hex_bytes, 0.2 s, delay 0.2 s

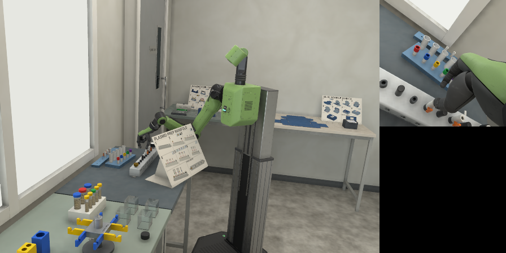R -258 689 2062, 0 100 0, -98 0 20, 14, tips 15 27 124, 15 68 126, 6 44 74, -10 41 66. Base. Camera 803, 1 25 97, 100 -6 0

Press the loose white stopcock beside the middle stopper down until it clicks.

7DF80385B800800800DAD800800800800800800800800800800800800800800800
